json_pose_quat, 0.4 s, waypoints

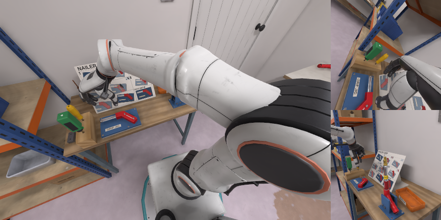R 467 310 198, 19 -2 -98, 37 93 5, 83, tips 21 16 177, 34 120 178, 9 121 178, -14 57 94, -31 55 85. Base. Camera 13 135 615, 59 -18 -78, -29 -96 0
{"arm": {"position": [0.467, 0.310, 0.198], "rotation": [0.096, 0.192, 0.977, 0.008], "gripper": 0.083, "thumb": [0.021, 0.016, 0.177], "index": [0.034, 0.120, 0.178], "middle": [0.009, 0.121, 0.178], "ring": [-0.014, 0.057, 0.094], "little": [-0.031, 0.055, 0.085]}, "base": [0.000, 0.000, 0.000]}

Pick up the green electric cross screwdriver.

{"arm": {"position": [0.444, 0.370, 0.264], "rotation": [0.118, 0.075, 0.990, 0.011], "gripper": 0.059, "thumb": [0.022, 0.033, 0.176], "index": [0.033, 0.106, 0.178], "middle": [0.009, 0.108, 0.177], "ring": [-0.014, 0.057, 0.092], "little": [-0.030, 0.056, 0.083]}}
